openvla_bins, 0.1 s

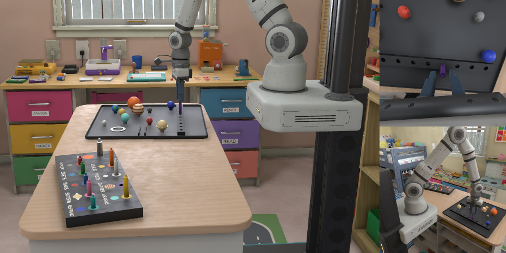R -38 -115 1926, -1 95 30, -21 -29 93, 27. Base. Camera 553, 1 -95 -30

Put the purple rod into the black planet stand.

128 131 129 128 128 128 62 128 128 128
